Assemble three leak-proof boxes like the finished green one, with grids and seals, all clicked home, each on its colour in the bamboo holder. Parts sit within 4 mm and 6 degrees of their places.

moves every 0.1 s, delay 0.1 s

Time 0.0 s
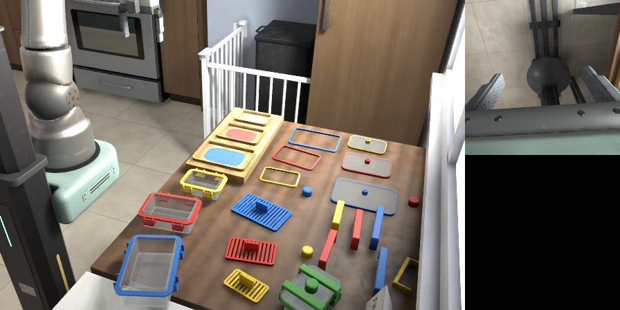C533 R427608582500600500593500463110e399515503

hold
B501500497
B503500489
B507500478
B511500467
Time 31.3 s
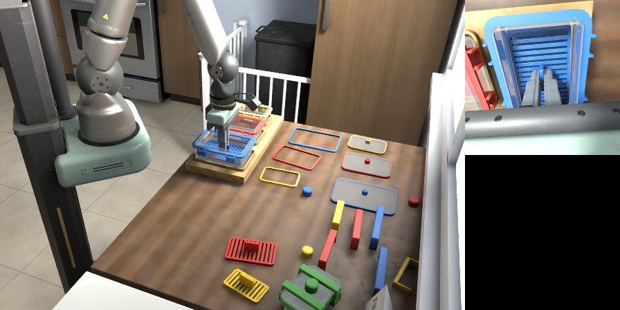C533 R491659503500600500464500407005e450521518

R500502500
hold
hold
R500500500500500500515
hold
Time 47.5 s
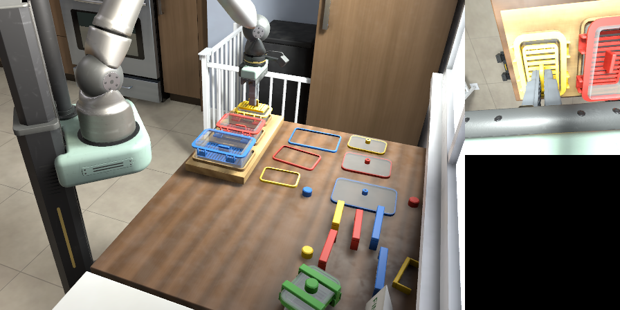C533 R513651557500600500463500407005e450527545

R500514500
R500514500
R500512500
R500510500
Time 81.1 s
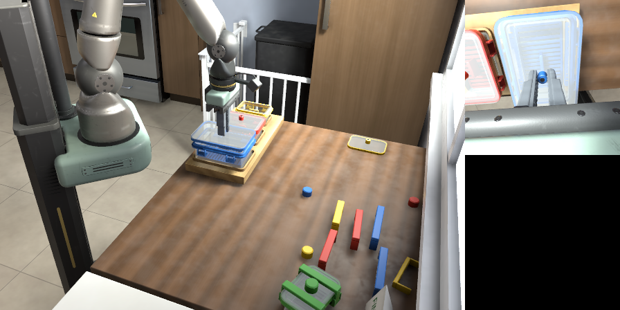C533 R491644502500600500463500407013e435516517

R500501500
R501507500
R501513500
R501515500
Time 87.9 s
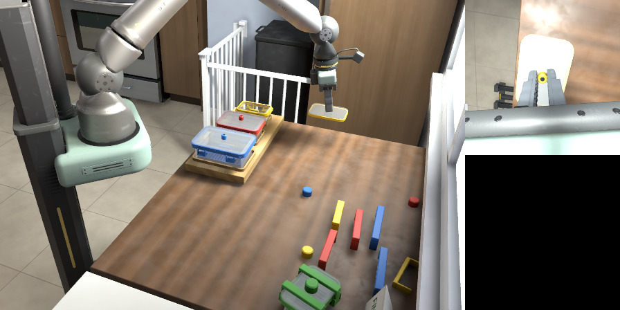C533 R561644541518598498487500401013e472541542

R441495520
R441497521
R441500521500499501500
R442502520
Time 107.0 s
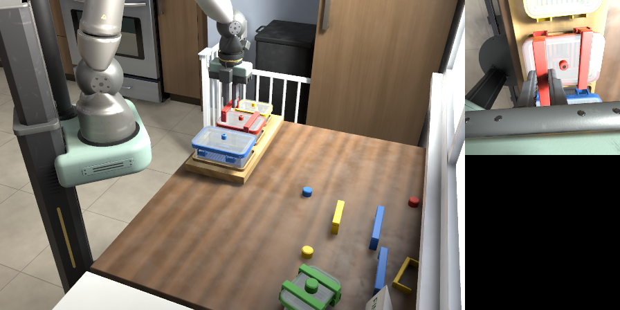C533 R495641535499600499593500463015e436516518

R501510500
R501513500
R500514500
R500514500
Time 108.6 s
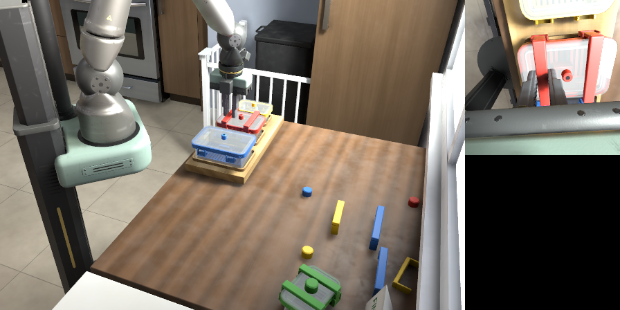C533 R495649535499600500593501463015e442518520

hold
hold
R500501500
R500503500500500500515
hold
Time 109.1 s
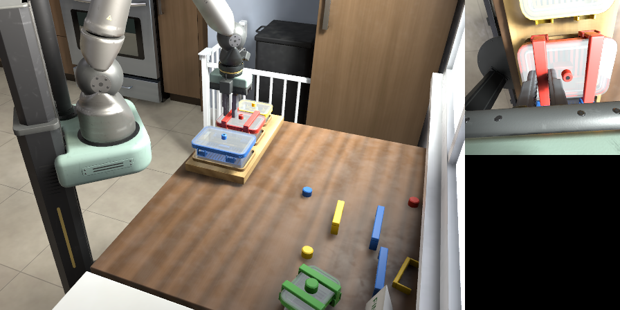C533 R495649535499600500593501463015e442518520

hold
R500500500
hold
hold
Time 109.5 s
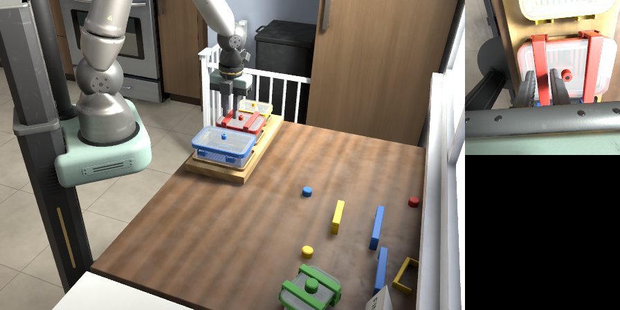C533 R495650535499600500593501463030e443519520

R500498500
R500489499
R503480497
R515479482
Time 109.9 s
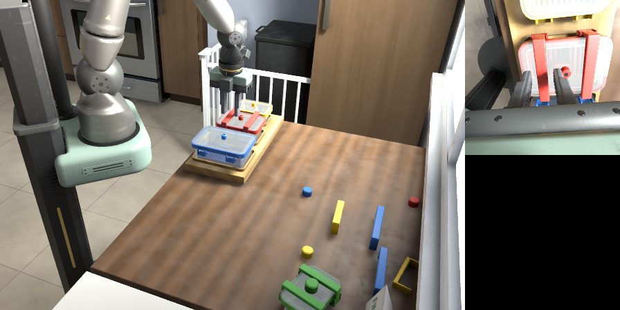C533 R495645535499600500593501463030e439517519

R529483466500500500510
R537489455
R541494450e525507493
R544497447e530510492
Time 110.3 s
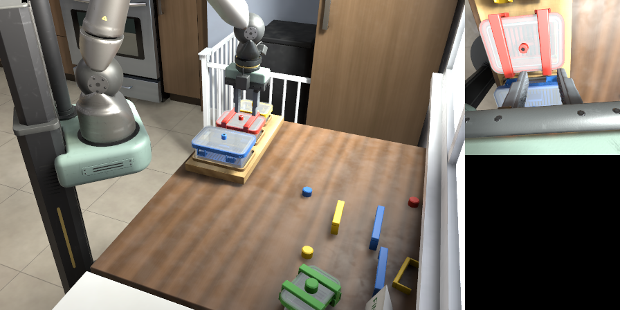C533 R511639516499600501593501463040e445519515

R544499448
R543500447
R543501447
R543503447
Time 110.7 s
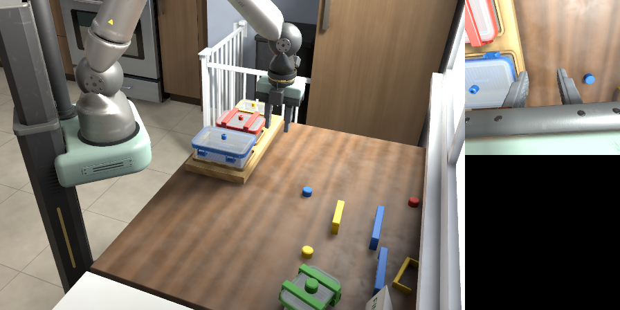C533 R530639492499600501593501463040e460526508

R543504448
R544505448
R544506448
R543508448
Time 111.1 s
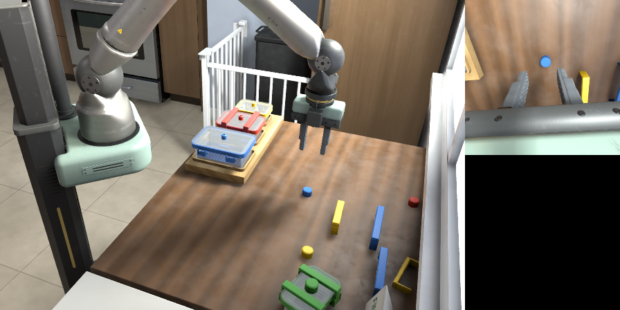C533 R550641469498600501593502463040e477539497

R543510448499500498500
R542513450
R540515453
R536518459
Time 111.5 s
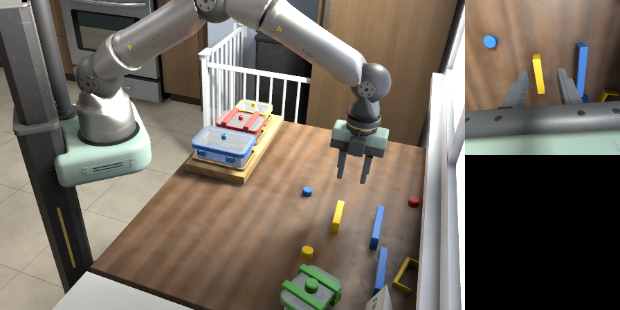C533 R566645449499600500593501463040e487554487

R530521466
R521522477
R512520488
R506513496
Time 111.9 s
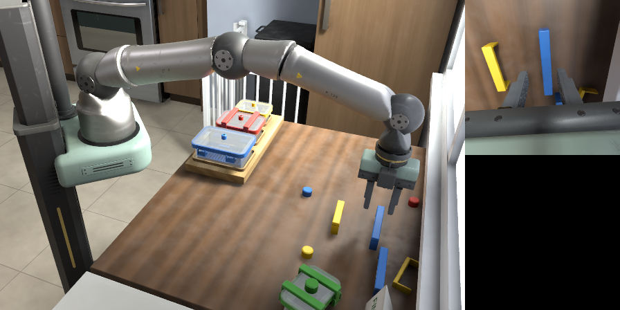C533 R578655435500600500593500463040e497585475

hold
hold
R500501500
R500507500
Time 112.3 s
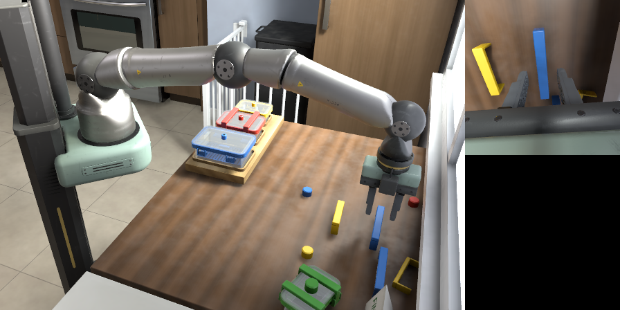C533 R578657435500600500593500463040e497586474

R499513500
R499514500
R500512500
R500507500
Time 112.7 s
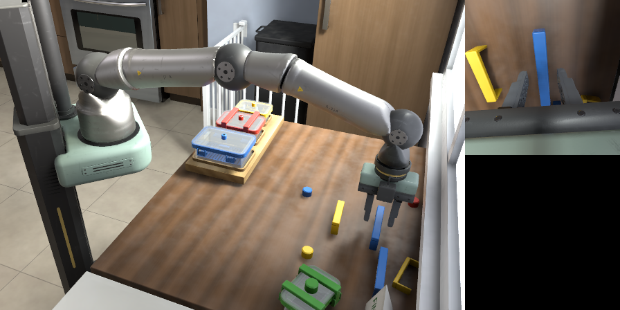C533 R578662435500600500593500463040e498587474

R500502500
hold
R500500500500501500460
hold
hold
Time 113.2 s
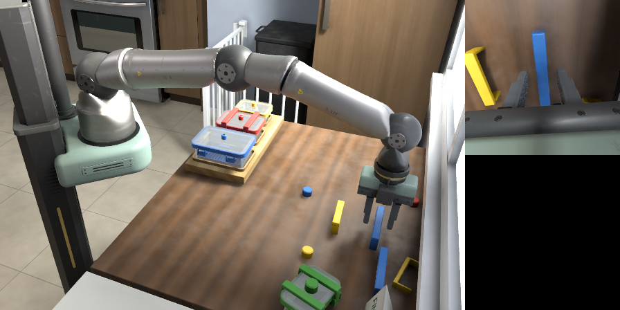C533 R578663435500600500593500462040e498588474

hold
hold
hold
hold
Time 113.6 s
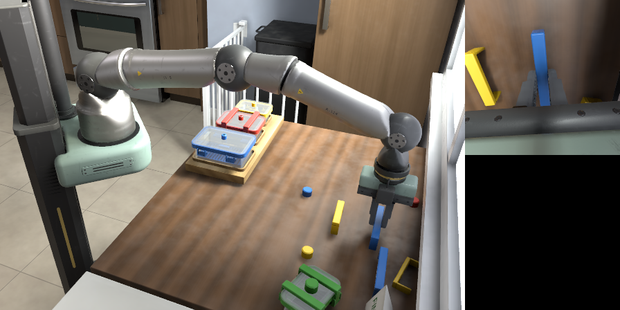C533 R578663435500600500593500462015e498588474

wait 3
R500490500
R498480502
R490469508
R481464516
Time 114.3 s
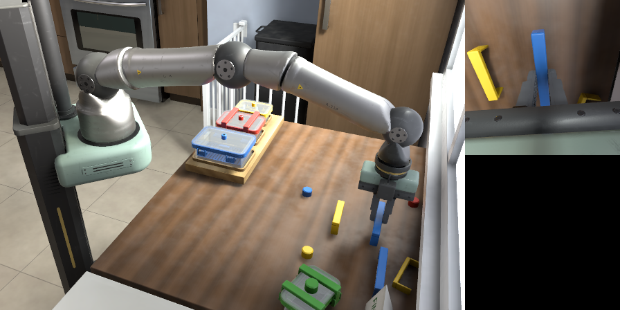C533 R577659435500600500593500462015e497585475

R471464525e480435525
R463471531
R457477535
R454482537
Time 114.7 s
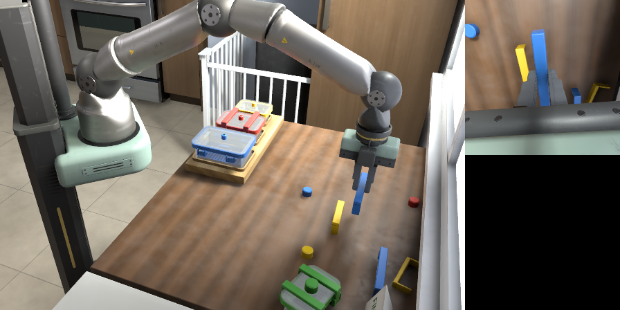C533 R563643447501600499592499462015e484550487

R453487539
R452489539
R452492539
R452494540500499501500
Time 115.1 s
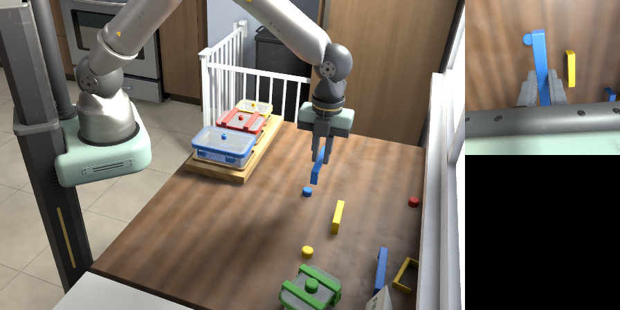C533 R542637464501600499592499462015e467531498

R453496540
R453498539500500501500
R453500539
R453502539
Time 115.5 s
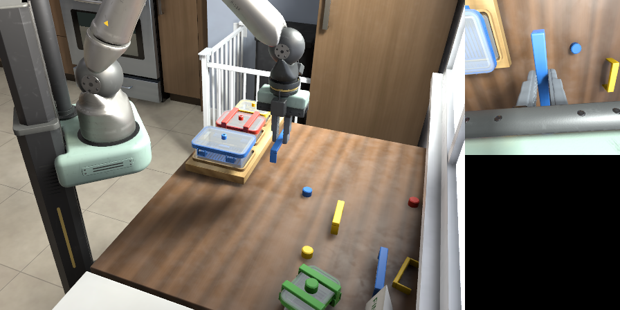C533 R520635482501600499593499462015e449521506

R457504535500500501500
R464506529
R476508520
R486509512
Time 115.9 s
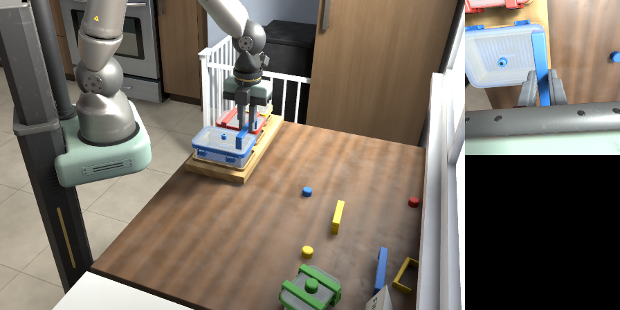C533 R503638496500600499593499462015e438516509

R494506505
hold
hold
hold
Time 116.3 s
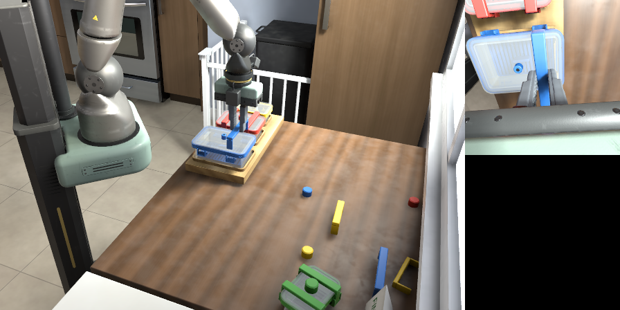C533 R500640498500600499593500462015e438516510

R500505501
R500511501501500500500
R501514500
R501514500
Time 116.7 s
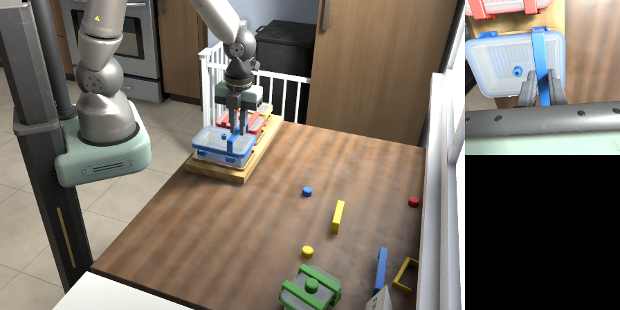C533 R500643498500600500593500462015e440517509

R500514500
R500514500
R500513500
R500510500
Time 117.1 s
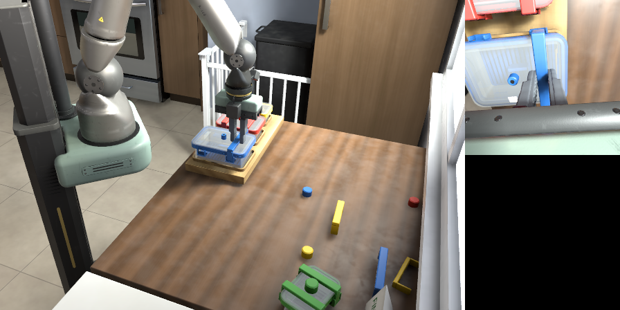C533 R500648498500600500593500463015e445519509

R500511500
R500510500
R500507500
R500503500
R500499500
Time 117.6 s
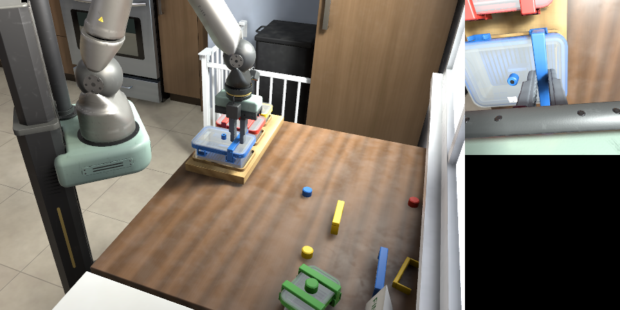C533 R500648498500600500593500463015e445519509

R500496500
hold
R500497500
hold
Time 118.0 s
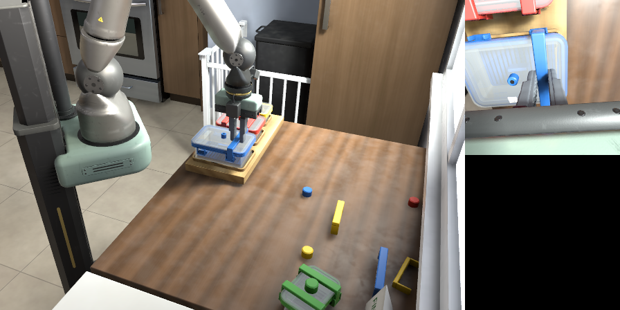C533 R500648498500600500593500462015e444519509

hold
R500501500
R500503500500500501515
hold
R500500500500500500500
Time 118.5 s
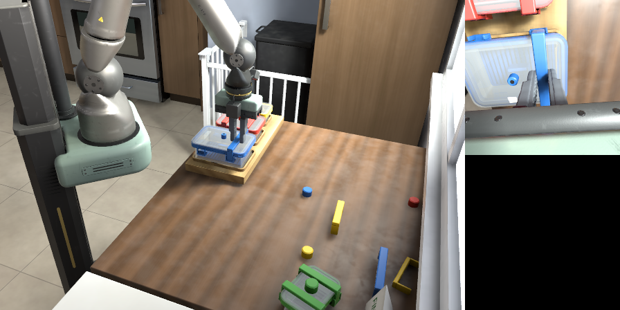C533 R500648498500600500593500462021e445519509

hold
R500498500
R500489500
R502481498500500500510
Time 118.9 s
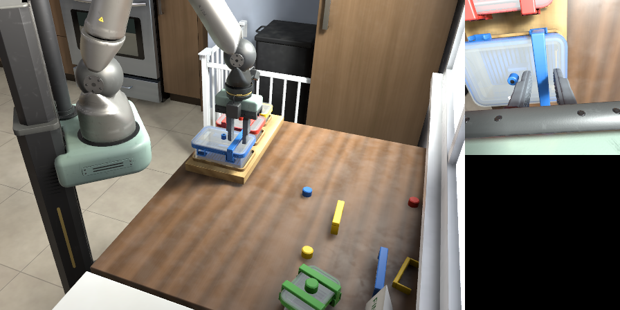C533 R500647498500600500593500462030e443518509

R515478486
R530480473500499500500
R541488464
R547495459
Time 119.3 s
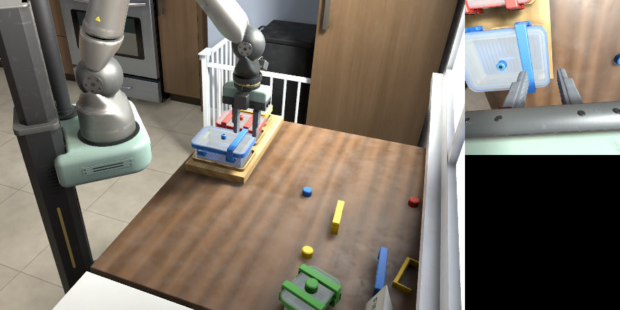C533 R510638490500600500593500463040e447519507

R550500457500499500500
R550503457e543524485
R550507457
R550511457500499499500
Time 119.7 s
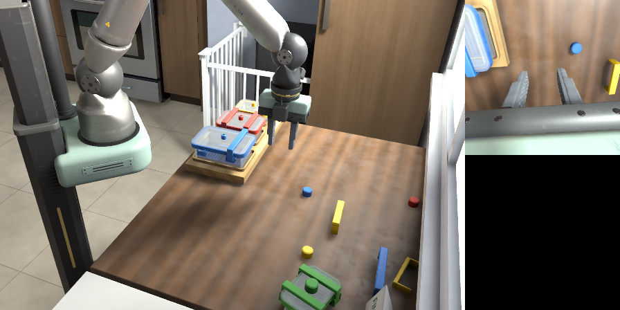C533 R532638471499600500593501464040e466530499

R548516457
R546521460499499499500
R539527467
R530530474
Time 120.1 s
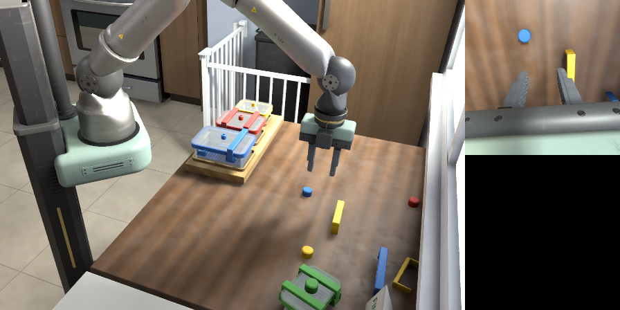C533 R550645455499600500594501465040e479543491

R518527485500500499500
R507520494
R502510499
hold
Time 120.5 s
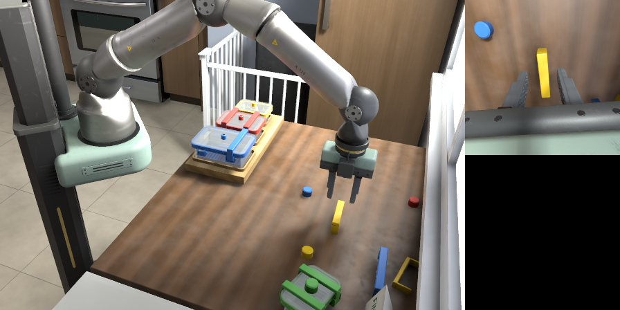C533 R559656447500600500594500466040e488556484

hold
R500500501
hold
hold
R500507500
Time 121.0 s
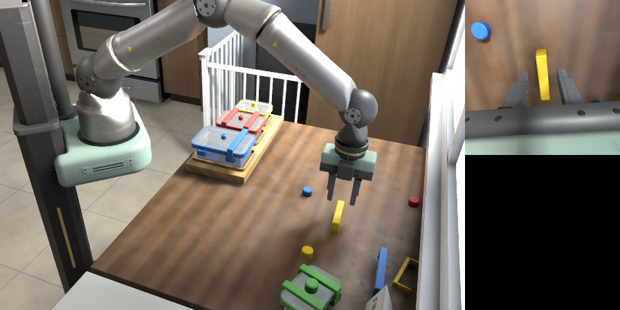C533 R559657447500600500594500466040e488556485

R500514500
R500515500
R500511500
R500507500
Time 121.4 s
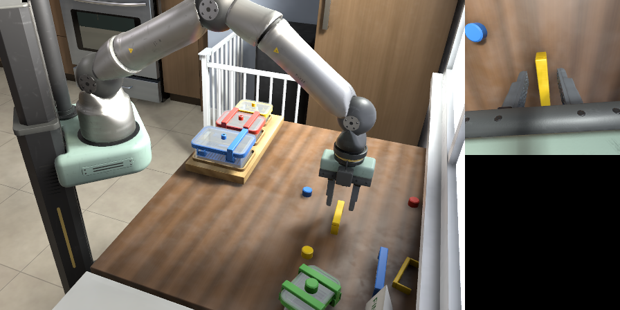C533 R559662447500600500594500466040e489559484

hold
hold
R500499500500500500460
hold
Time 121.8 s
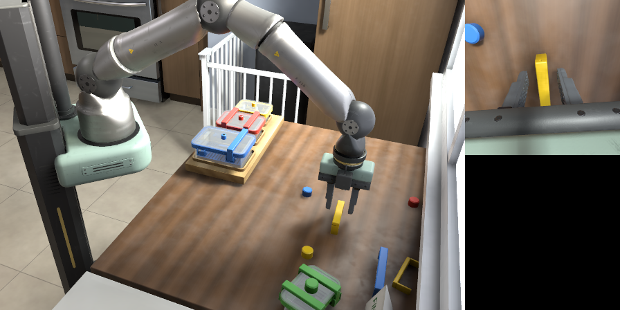C533 R559663447500600500594500466040e489559484

R500500500
hold
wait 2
R500490501
R499478504
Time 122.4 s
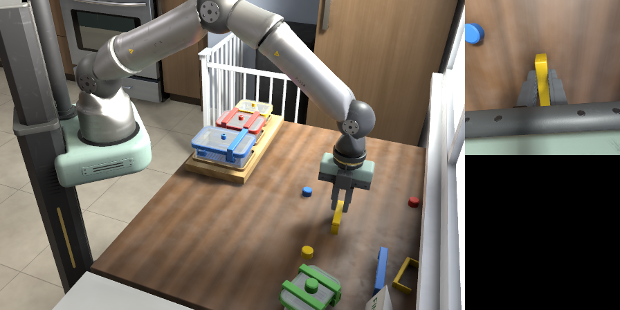C533 R559663448500600500594500466015e489558484

R494466516
R490461530
R485462543
R482467551
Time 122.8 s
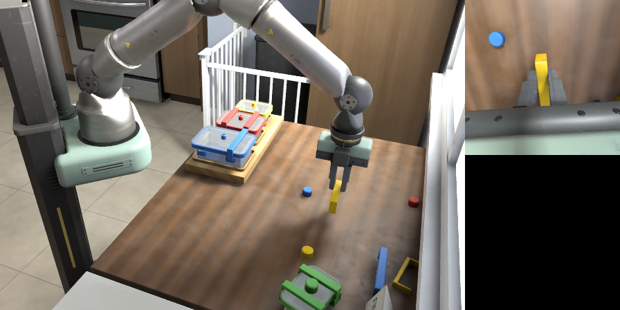C533 R556647457501600499594499466015e481545492

R481471557500501501500e476469535
R480475559
R480480560
R479482560
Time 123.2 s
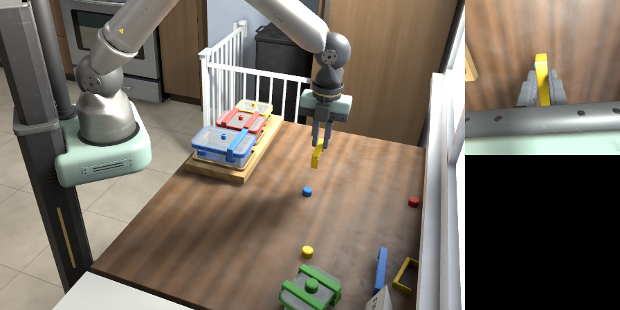C533 R547635482500600499594499465015e469532506

R479485562500501501500
R479487562
R480490562
R479493562
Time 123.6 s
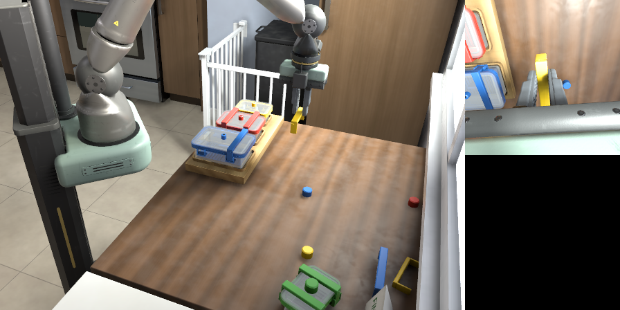C533 R539629506500600499593500464015e460526514

R479497563500501500500
R479500563
R479507562
R480514559
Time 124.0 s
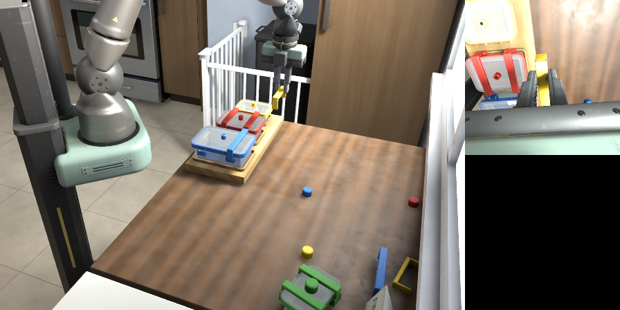C533 R528628538500600499593499463015e452522525

R483523550500501501500
R487530536
R493527520
R498519508
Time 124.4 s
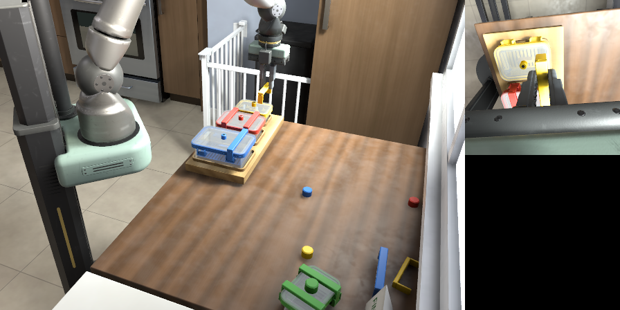C533 R521639558499600498593500462015e455526532

R500510502
hold
hold
hold
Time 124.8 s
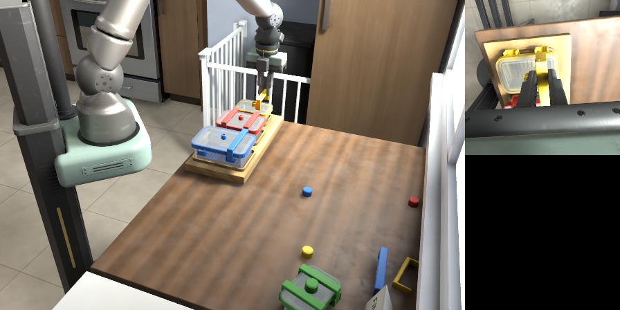C533 R521643559499600499593500462015e456527533

R500505499501500499500
R500510499
R500513499501501500500
R500514500
